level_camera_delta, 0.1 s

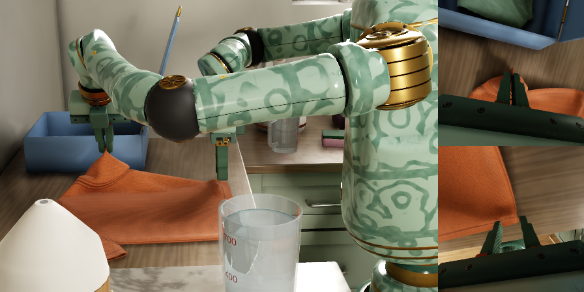R 4 429 1175, 0 100 -1, -6 1 100, 33. L -226 375 1177, -2 92 38, 100 0 6, 4. Base. Camera 460, 0 31 95, 100 0 0

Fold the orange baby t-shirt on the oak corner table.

R500505500500500500500 L500500500500500500502 B500500500
